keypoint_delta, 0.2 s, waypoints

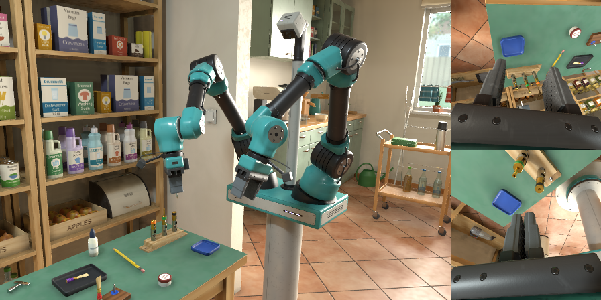R -146 350 1068, 14 98 -14, -26 17 95, 4. L 61 318 949, -35 93 -11, -62 -32 -72, 50. Camera 518, 1 20 98, 100 -3 0

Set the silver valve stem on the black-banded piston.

R503502494496506528484502512 L500500500
